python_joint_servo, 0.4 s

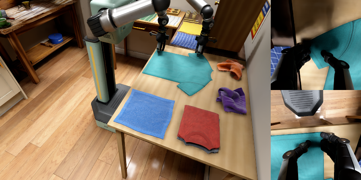R joints 114 -16 -107 102 -62 18 119, 340 149 820, 0 0 -100, 0 100 0, 26, tips 0 -23 145, 23 21 146, 0 21 146, -23 21 146. L joints 111 24 -128 76 -65 25 -129, 634 227 819, 0 0 -100, -1 -100 0, 28, tips 0 23 145, 23 -22 146, 0 -22 146, -23 -22 146. Torso joints 607. Base. Camera 614 -1000 1508, -27 66 -70, 92 39 1
right.servo_j([1.989, -0.271, -1.874, 1.782, -1.078, 0.309, 2.069])
right.gripper.move(0.026)
right.move_thumb(0.000, -0.023, 0.145)
right.move_index(0.023, 0.021, 0.146)
right.move_middle(0.000, 0.021, 0.146)
right.move_ring(-0.023, 0.021, 0.146)
left.servo_j([1.930, 0.420, -2.242, 1.327, -1.136, 0.436, -2.256])
left.gripper.move(0.028)
left.move_thumb(0.000, 0.023, 0.145)
left.move_index(0.023, -0.022, 0.146)
left.move_middle(0.000, -0.022, 0.146)
left.move_ring(-0.023, -0.022, 0.146)
torso.move(0.607)
base.move(0.000, 0.000, 0.000)

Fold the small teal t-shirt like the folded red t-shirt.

right.servo_j([1.977, -0.275, -1.886, 1.773, -1.073, 0.301, 2.063])
right.move_thumb(0.000, -0.022, 0.145)
right.move_middle(0.000, 0.021, 0.147)
left.servo_j([1.920, 0.417, -2.244, 1.318, -1.130, 0.436, -2.259])
left.move_thumb(0.000, 0.024, 0.145)
left.move_index(0.023, -0.022, 0.147)
left.move_middle(0.000, -0.023, 0.146)
